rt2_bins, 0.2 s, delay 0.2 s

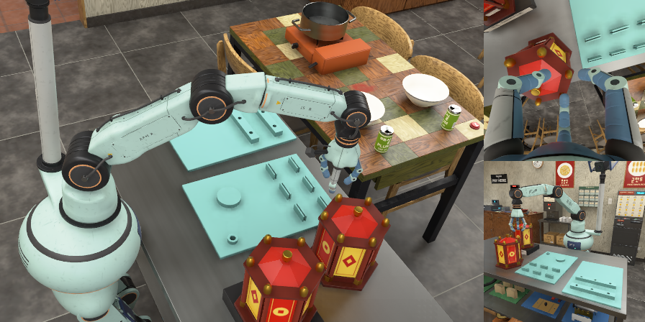R 586 -279 1106, 2 0 -100, 76 65 2, 49, tips 0 -32 146, 28 17 147, -28 16 146. Base. Camera -220 -1066 2186, 39 61 -69, 88 -47 8

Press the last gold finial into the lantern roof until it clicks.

0 95 126 138 128 129 128 166 128 128 128 128 128 128 128 128 128 128 128 128
